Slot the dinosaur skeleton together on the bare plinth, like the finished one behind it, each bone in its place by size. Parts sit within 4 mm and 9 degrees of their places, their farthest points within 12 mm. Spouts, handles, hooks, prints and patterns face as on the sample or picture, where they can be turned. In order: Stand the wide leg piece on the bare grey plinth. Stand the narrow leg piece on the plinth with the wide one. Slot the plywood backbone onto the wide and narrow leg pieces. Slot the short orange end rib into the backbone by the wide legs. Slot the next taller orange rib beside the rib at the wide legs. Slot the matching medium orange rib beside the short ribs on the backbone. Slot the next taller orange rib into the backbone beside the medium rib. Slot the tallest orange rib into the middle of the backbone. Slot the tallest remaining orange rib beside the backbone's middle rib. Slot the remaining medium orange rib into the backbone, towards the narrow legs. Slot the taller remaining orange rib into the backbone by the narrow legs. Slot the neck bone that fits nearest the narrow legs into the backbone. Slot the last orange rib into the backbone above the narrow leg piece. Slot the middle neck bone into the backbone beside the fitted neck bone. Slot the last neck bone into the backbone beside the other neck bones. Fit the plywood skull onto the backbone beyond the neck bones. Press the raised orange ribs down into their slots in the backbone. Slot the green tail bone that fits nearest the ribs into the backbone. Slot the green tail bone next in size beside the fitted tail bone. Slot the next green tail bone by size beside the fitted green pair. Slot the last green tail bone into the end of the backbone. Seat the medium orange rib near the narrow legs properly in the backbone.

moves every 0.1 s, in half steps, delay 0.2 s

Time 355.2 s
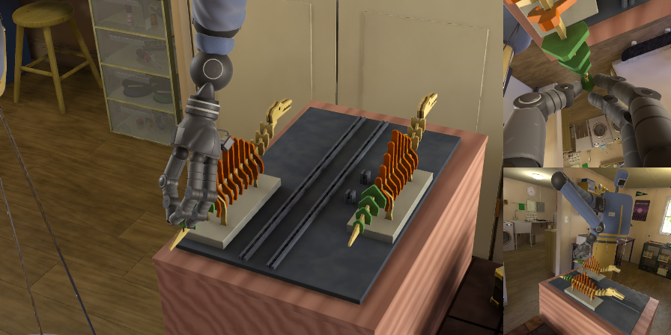C533 R457706536473583452563478426011t500482677i515518678m485512677e489557503

R496502501
hold
hold
hold
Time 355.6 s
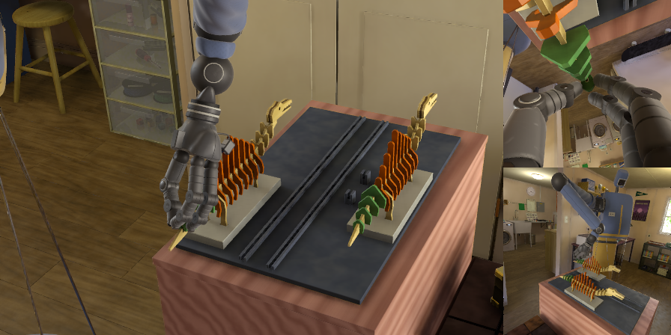C533 R457708536473583452563478426011t500482677i515518678m485512677e489558503

R498500501
R498502501
R496504501
R497506503
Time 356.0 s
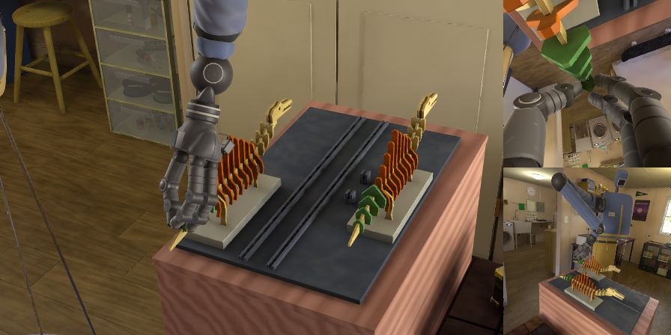C533 R458708536473584452563478426011t500482677i515518678m485512677e489558503

R497506503
R498504501
R498502501
hold
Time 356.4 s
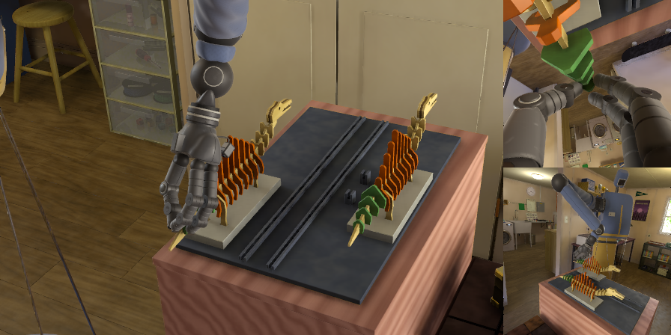C533 R457710536473583452563478426011t500482677i515518678m485512677e490560503

hold
hold
R496500501
R496502501
R498504501
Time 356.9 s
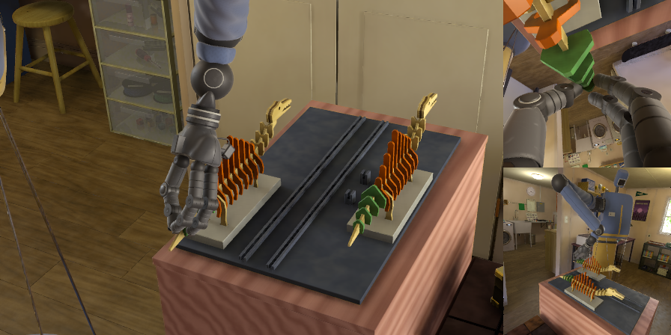C533 R457710536473584452563478426011t500482677i515518678m485512677e490560503

R499504502
R499504502
R496504501
R496502501
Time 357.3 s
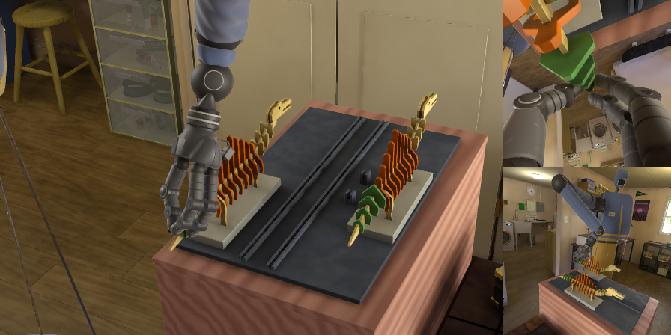C533 R457711536473583452563478426011t500482677i515518678m485512677e490561504

hold
hold
R499496502
R500496500
R499496498
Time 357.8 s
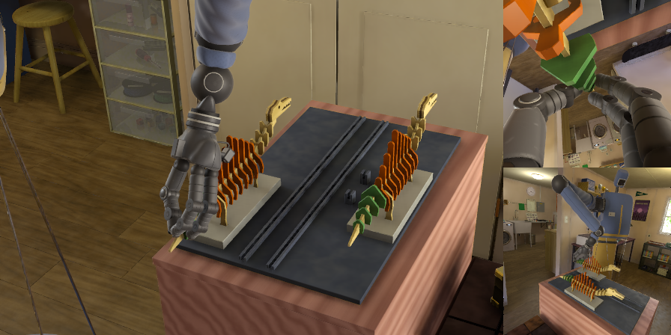C533 R457712536473583452563478426011t500482677i515518678m485512677e490562504

R499496498
R498496499
R497496497
hold
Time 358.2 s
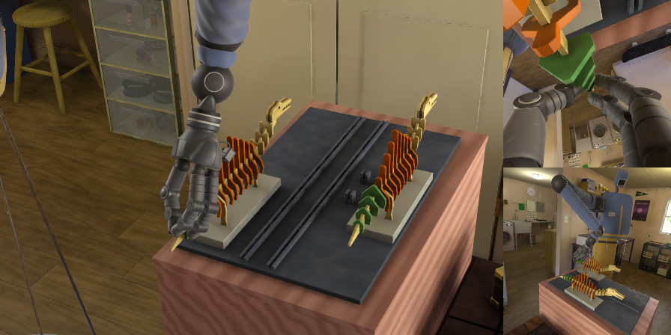C533 R458712535473584452563478426011t500482677i515518678m485512677e490561503

hold
hold
Rt500502499i500497499
R499498502t500499500i500499500
Rt500498500i500502500m500502500
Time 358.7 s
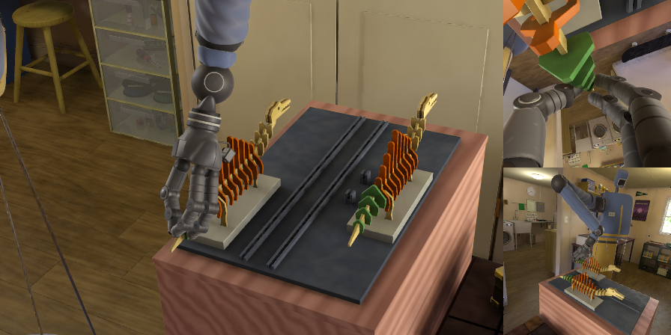C533 R458712535473584452563478426011t500482677i515518678m485512677e490561503

Rt500497500i500503500m500503500
Rt500497500i500504500m500505500
Rt500497500
Ri500501500m500506501
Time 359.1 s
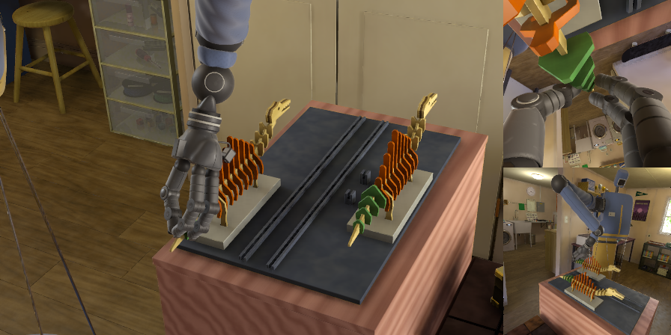C533 R458712535473584452563478426017t500479677i515521678m485515677e490561503

hold
hold
Rm500502500
hold
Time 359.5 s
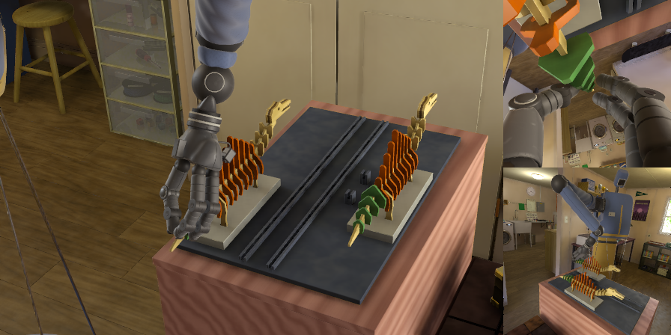C533 R458712535473584452563478426022t500477677i515522678m485521678e490561503

R497496503
R497492503
R496484501
R500468506502498499500
R506450515504496499500e489460489
R515432531509492495500e482442486
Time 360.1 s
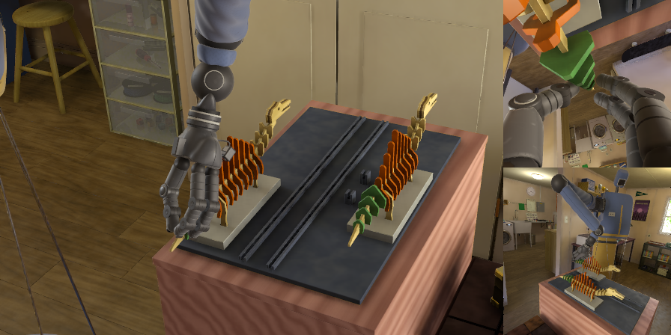C533 R458709535473584452563478426023t500477677i515522678m485522678e489559502

R527416553516486491500e474432480
R539416572524480489500e470432473
R551426592530476489500e470440475
R558444602535474490500e473464472
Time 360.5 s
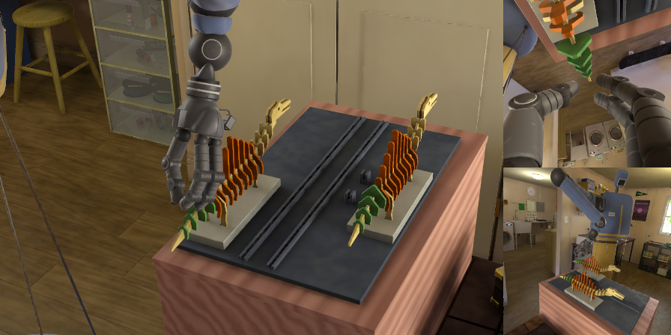C533 R463694544481589459569482430023t500477677i515522678m485522678e484544498

R561462605537472490500e479494462
R560478602537472490500e487536446
R552492589533476493500e492552448
R542508567528482496500
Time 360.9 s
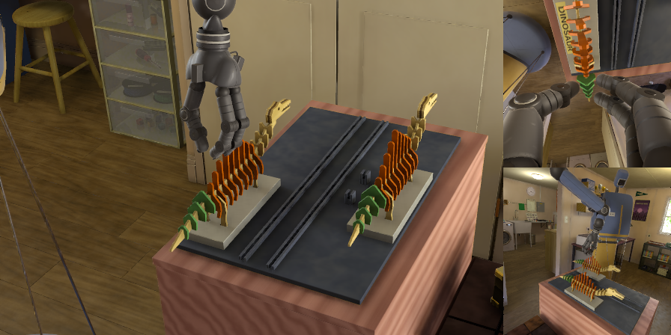C533 R476684567495598481581493442023t500477677i515522678m485522678e480541492

R529522550520486497500e500546471
R516526533513492496500e502554479
R504524515e502552477
R499516504e499536482
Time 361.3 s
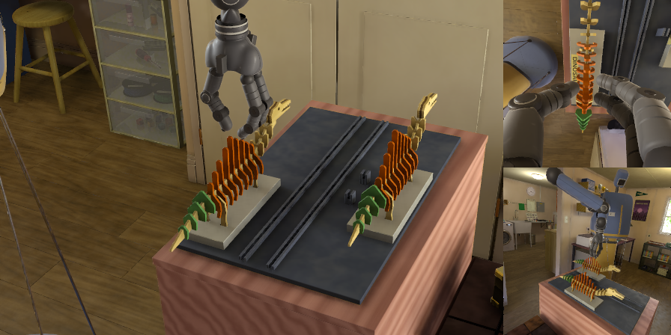C533 R485686581499600498588500453023t500477677i515522678m485522678e481550488

R498506501502500499500e497520488
hold
R496498501
hold
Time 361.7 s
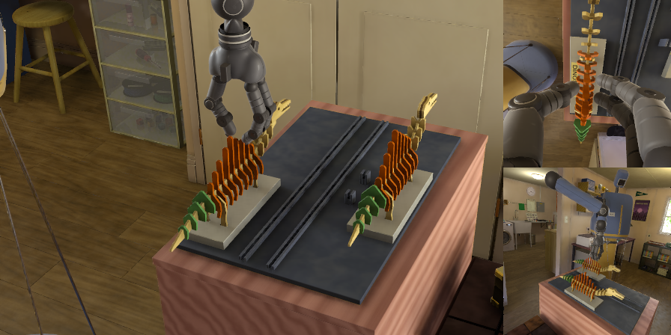C533 R486689582499600500588501453023t500477677i515522678m485522678e481554486

hold
R499506502
R499516502500498500500
R499528502
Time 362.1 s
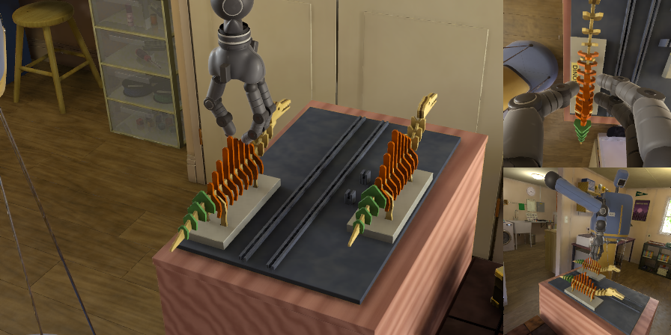C533 R485690582499600500588501453023t500477677i515522678m485522678e481555486

R497538503
R496542501
R498540501
R496534501
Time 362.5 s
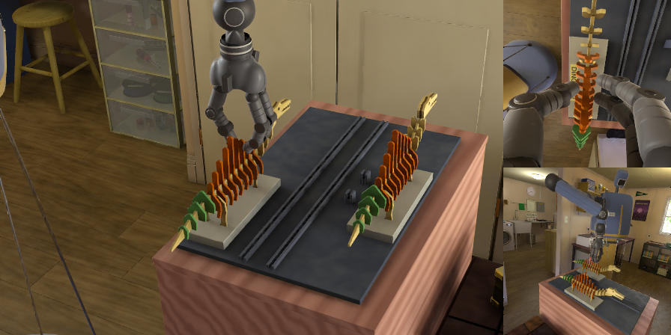C533 R486697583499600500589501454023t500477677i515522678m485522678e483560488

R497526503
R496512501
hold
hold
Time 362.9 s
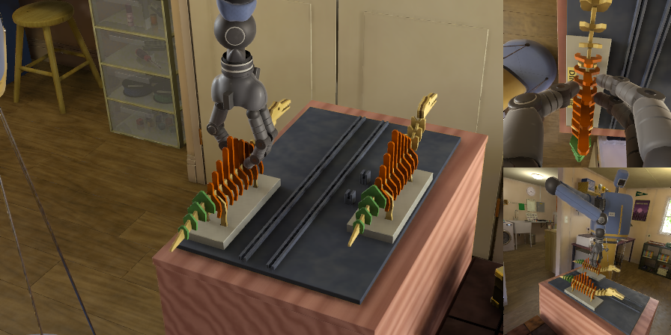C533 R485705583499600500589501454023t500477677i515522678m485522678e484565489

R497498503
hold
hold
R498500501
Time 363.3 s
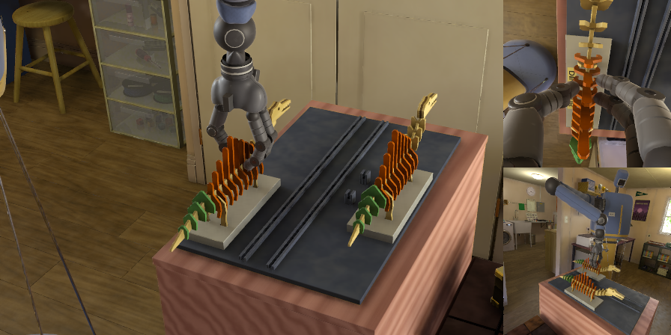C533 R485705583499600500589501454023t500477677i515522678m485522678e484565489

R496504501
R496506501
R497506503e502502508
R497504503e502500506
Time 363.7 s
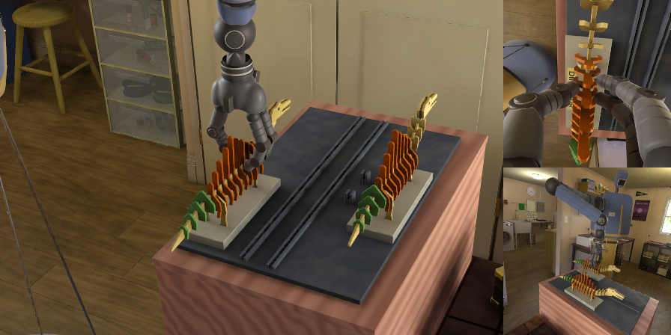C533 R485706583499600500589501454023t500477677i515522678m485522678e484566489

R498502501e499506498
R498502501
R498504501
R498504501
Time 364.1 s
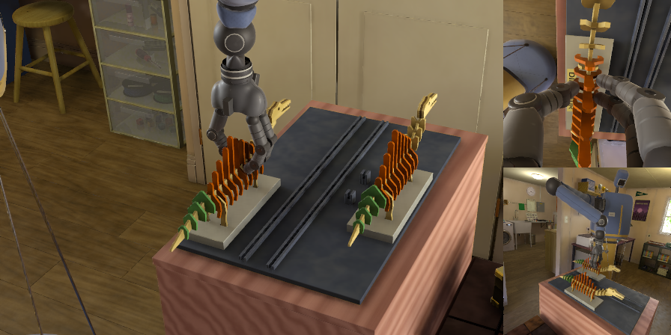C533 R485707583499600500589501454023t500477677i515522678m485522678e485565490

R496504501
R496504501i500499500
R498506501
Rt500501499
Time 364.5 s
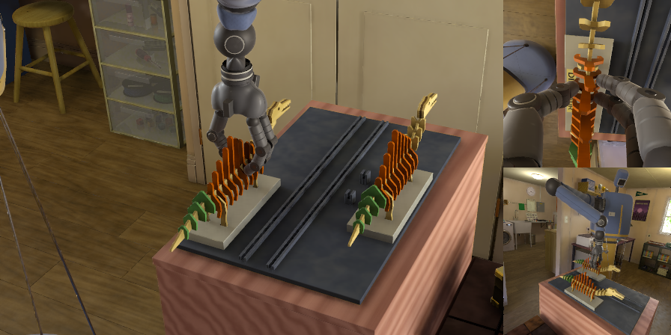C533 R485708583499600500589501454024t500476677i515523678m485522678e485566490

R498498501
Ri500498500
hold
hold
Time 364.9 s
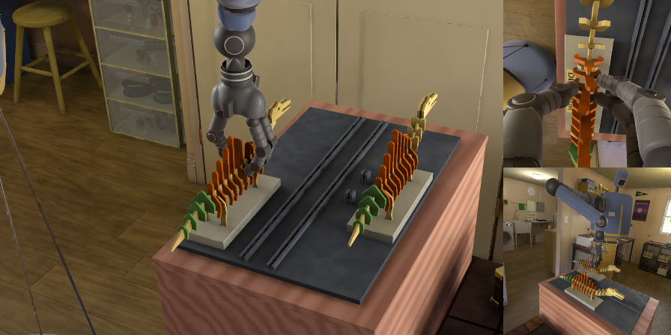C533 R485708583499600500589501454024t500476676i515523678m485522678e485566490

Rt500502500
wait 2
R497500503t500503500
R497502503
R496504501i500497499
R496504499
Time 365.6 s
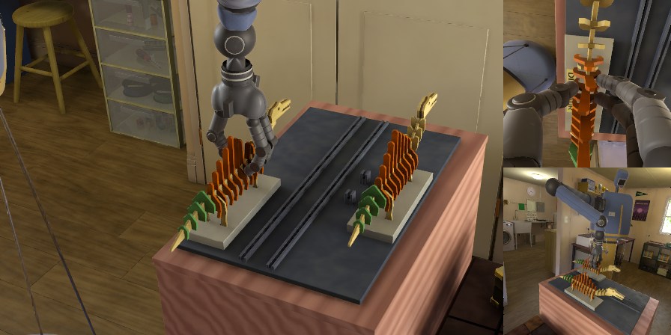C533 R485708583499600500589501454024t500476677i515523678m485522678e485566490

R495504497
R493504498498500501500m500499500
R493504498t500503499i500496499
R493502498
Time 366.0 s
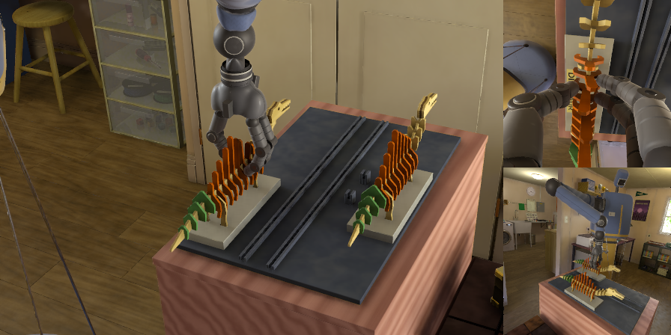C533 R485708583499600500589501454024t500476677i515523678m485523678e485566490

Ri500495499m500498500
hold
Ri500494499m500497500
R496502499
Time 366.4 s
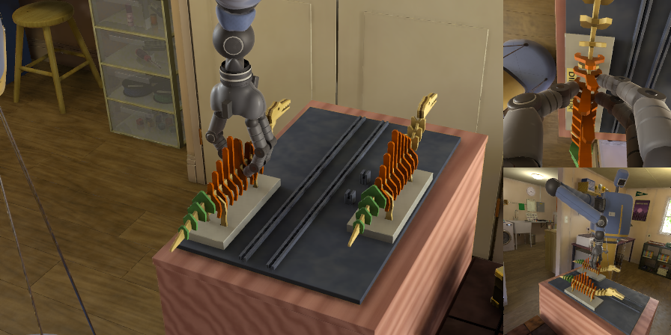C533 R485708582499600500589501454024t500477677i515524678m485523678e485566490

Ri500493498m500497499
R496504499m500497499
R496506499
R493508498i500493498m500497499
R493508496
R493506496i500492498m500496499
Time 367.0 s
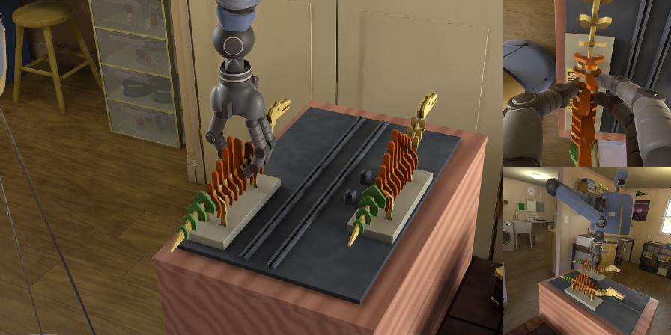C533 R485708582499600500589501454024t500476676i515523678m485523678e485566489

R493506496
hold
hold
R493506496i500491497m500495499
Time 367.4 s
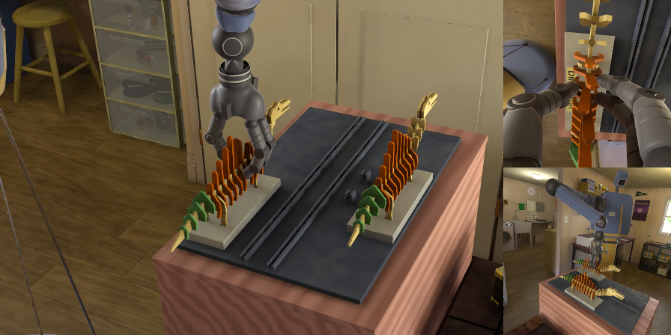C533 R485708582499600500589501454025t500476677i515523679m485523678e485567489

R491506496t500504499
R490506494
hold
Rt500505499
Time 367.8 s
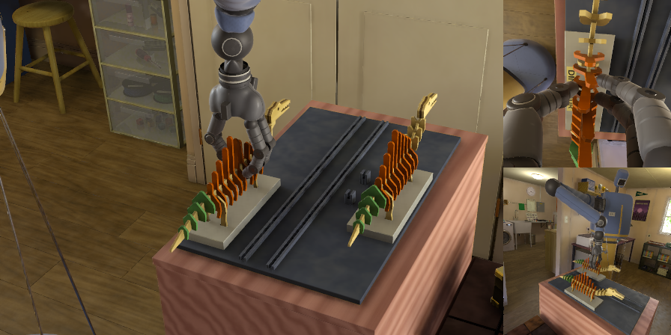C533 R484708581499600500589501454023t500476676i515520677m485523678e484567488

Rt500504500m500494499
Ri500498500
Rt500503500i500499500
R494506500i500500501m500493499
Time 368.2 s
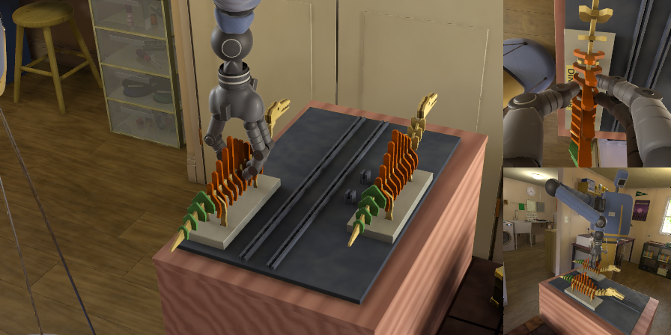C533 R484709581499600500589500454020t500478677i515518677m485523678e484567489

R494508500i500501500
R493510498t500502499
R493512496i500502500m500492499
R493512496i500503501
R490512494
Rt500502500i500503501m500491499
hold
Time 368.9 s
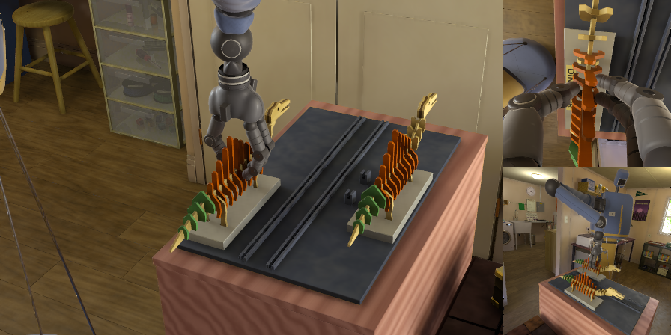C533 R484709581499600500589500454022t500477676i515520678m485524678e484567488

Rt500501500i500502501
Rm500490498
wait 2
R490512494500496500500i500499500m500490498
R490512494500492500500m500489498
R490514494500492500500
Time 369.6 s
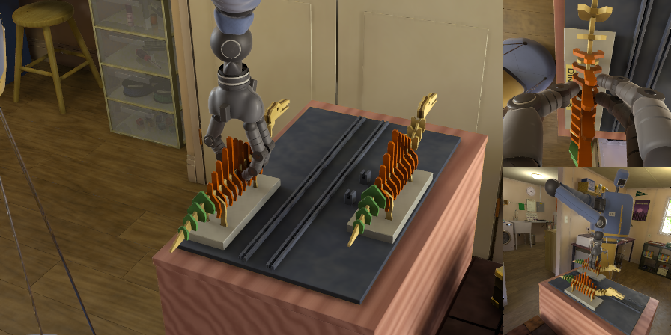C533 R484709580499600500589500454024t500477676i515523679m485523678e484567488

R490514494501492502500
R490512494501490502500
R490514494500490500500
R492514494500494500500i500500499
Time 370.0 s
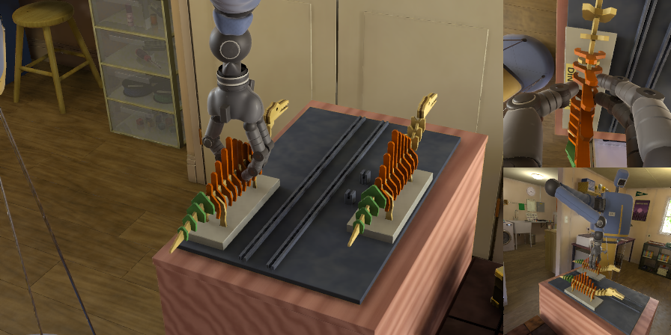C533 R484709580499600500591501459024t500476676i515522679m485523678e484567487

Rt500503500
Rm500490498
hold
Rt500504500
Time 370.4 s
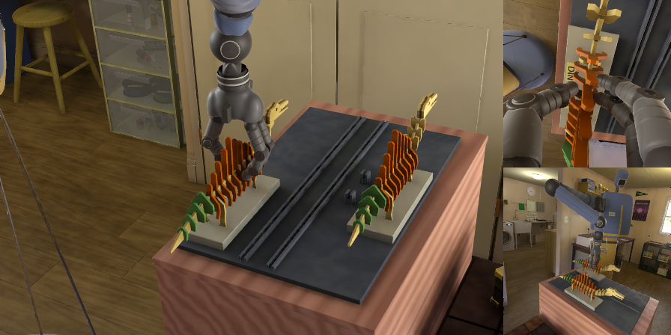C533 R484709580499600500593501463024t500475677i515522678m485522678e484567487

R493510496
R493508498
R494506500t500505499
R496502501
R496496501
R494490502t500505499
R494480502m500493498
R495476504m500495498
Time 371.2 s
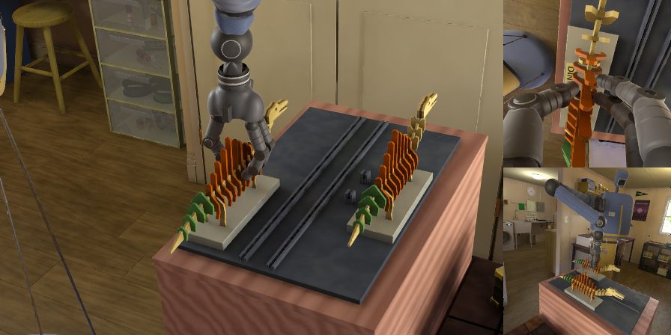C533 R484708580499600500593501463021t500477677i515522678m485519678e484566487

R498484507505506495500t500500499m500501500e490494478
R500492508511512489500t500497500m500506501e482506466
R501496510515516486500m500507502
R501496510514516484500m500506501
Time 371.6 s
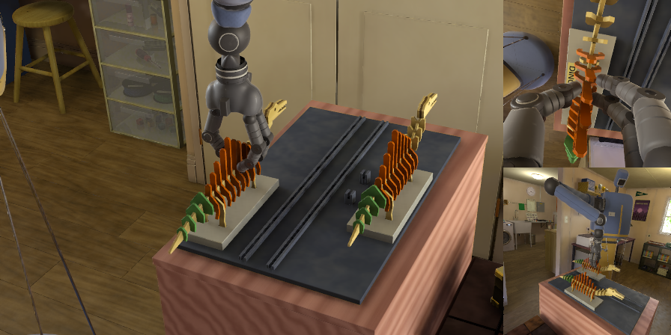C533 R484705581502600502592499460016t500480676i515522678m485515676e482565484

R501496510513514486500
R498496509511510489500t500499500
hold
R499498502501502498500
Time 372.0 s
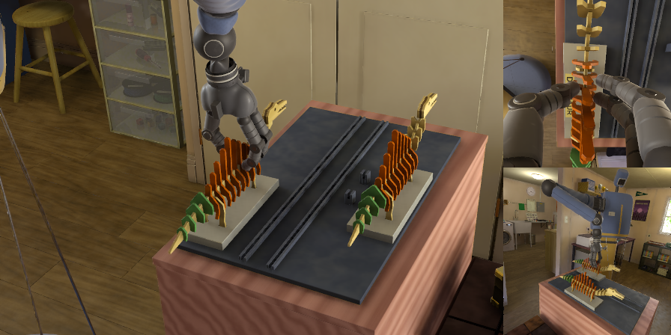C533 R485705583513598512586495450022t500477676i515522678m485522678e478568477

hold
hold
R494504502
R494510502
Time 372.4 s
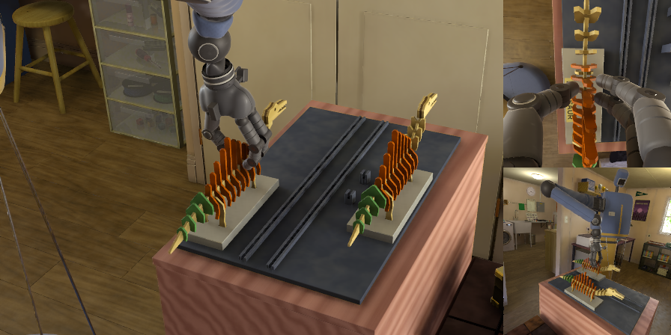C533 R485705583515598513585494448023t500477676i515522678m485522678e478569477

R496510501
R496508501
R496506501
R499504502500498500500
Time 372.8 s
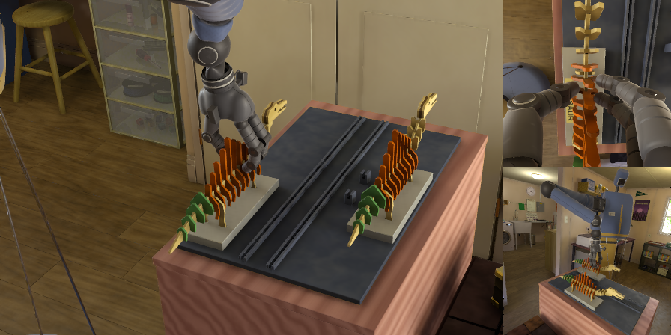C533 R484707583515598513585494448023t500477676i515522678m485522678e478570477

R499502502500496500500
R498502501500492500500
R498502501500490500500t500501500i500499500m500499500
R498500501500490500500t500504499i500497499m500496499
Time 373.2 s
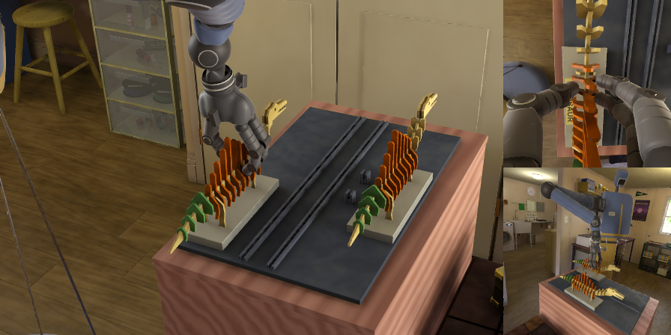C533 R484708583515598513586494450023t500477676i515522678m485523678e478571477

R498500501499488498500
R498500501499488498500
hold
hold
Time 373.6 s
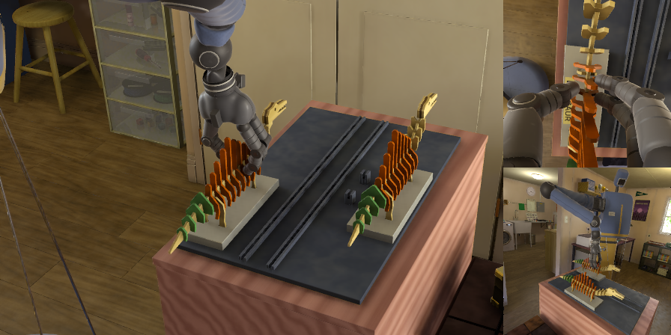C533 R484708583514598515590494458022t500477676i515520677m485522678e477571475

R496500501500496500500
R496500501500492500500
R496500501500490500500e493500491
R496500501500492500500e493498491
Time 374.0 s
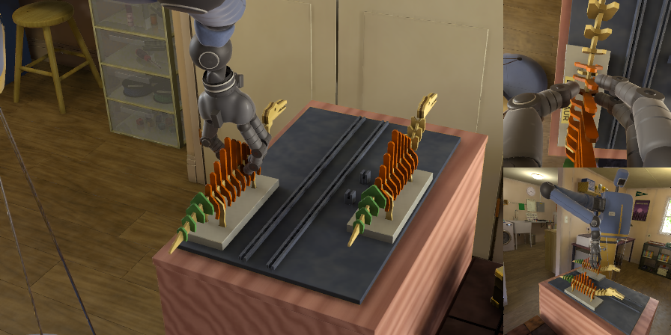C533 R484708583513598515592494461022t500477676i515521677m485523678e477571475

hold
hold
hold
R496496501
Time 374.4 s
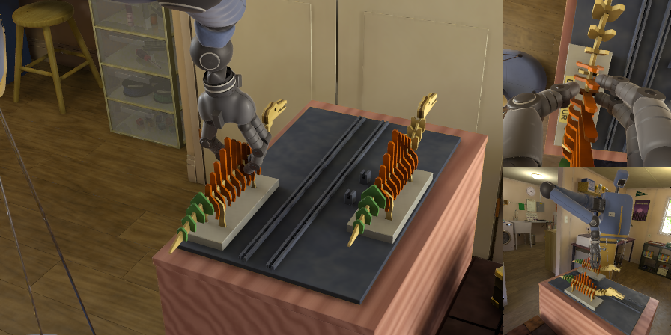C533 R484708583513598516593494465022t500478676i515521677m485523678e477571475

R496490501
R498480501500510500500
R499472502500520500500i500497500
R499462502500518500500t500497501i500502501m500502501
R499454502498512501500
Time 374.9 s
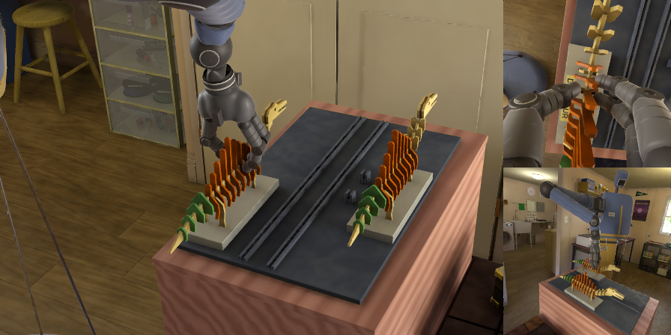C533 R484705583513598515591494460017t500480675i515520677m485519677e477569475

R496456501
R497476503
hold
hold
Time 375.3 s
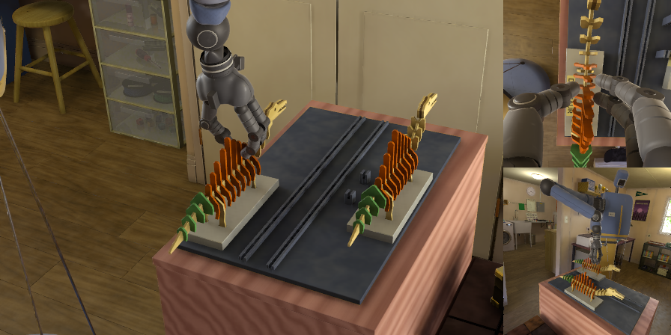C533 R484697583514598514588494453021t500477676i515521678m485521678e476564475

R498490501t500498500i500502500m500502500
R496480501t500489500i500511500m500511500
R497464503t500481500i500519500m500519500
R497448503t500479500i500521500m500521500
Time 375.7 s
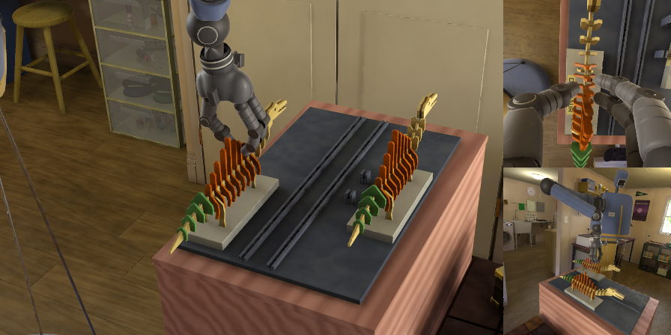C533 R484696583514598514588494453024t500476676i515523678m485523678e475563474

R497430503
R497416503e479456483
R497410503e475446484
R497414503e474452482
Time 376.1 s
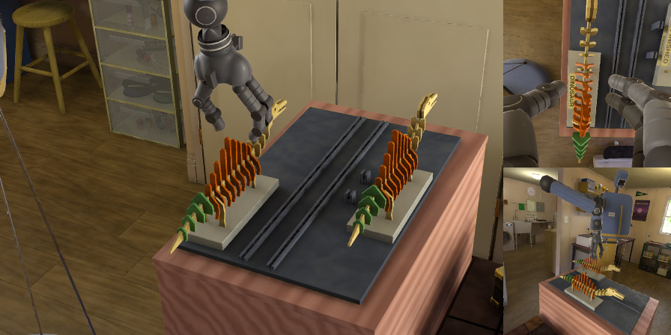C533 R484683583514598514588494453067t500454676i515544678m485544678e472555472

R497426503e479468483
R499442502e484476486
R498462501e487484489
R499476502e491494490
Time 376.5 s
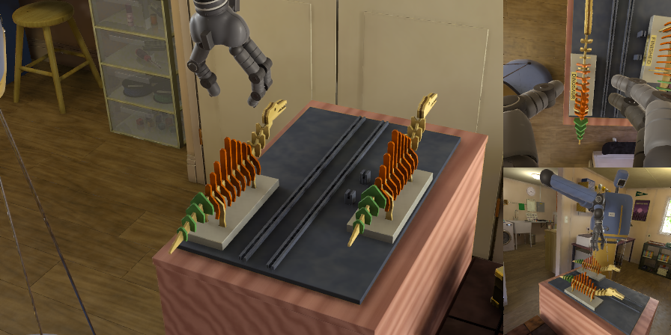C533 R484666583514598514588494453070t500453676i515545678m485545678e468546470

R499486502e493498491
hold
hold
hold
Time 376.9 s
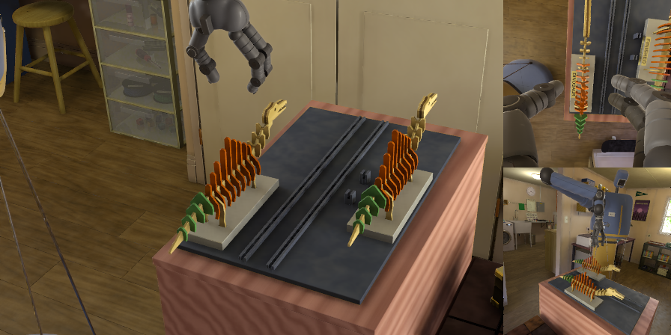C533 R484662583514598514588494453070t500453676i515545678m485545678e467544470

hold
hold
R497498503
hold
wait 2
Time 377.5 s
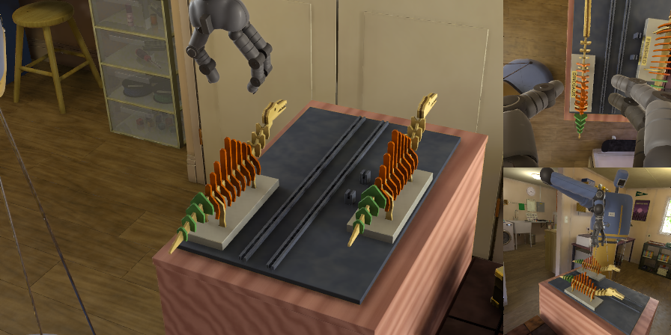C533 R484662583514598513588494453070t500453676i515545678m485545678e467544470

hold
hold
hold
hold
